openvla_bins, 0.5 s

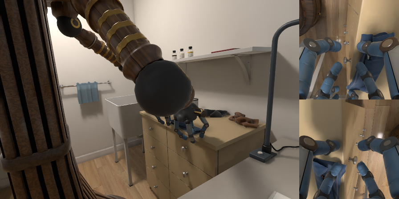R 220 184 764, 31 92 26, -92 22 32, 57, tips 0 -38 179, 38 0 178, 0 39 179, -39 0 179. L 119 135 942, 16 98 15, 18 -18 97, 52, tips 0 36 179, 36 0 179, 0 -36 179, -36 0 179. Base. Camera 494, -7 -98 -18

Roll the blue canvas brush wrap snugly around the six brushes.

128 128 128 128 128 128 75 128 128 128 128 128 128 128 128 128 128 128 128 131 126 130 121 130 130 68 128 128 128 128 128 128 128 128 128 128 128 128 128 128 128
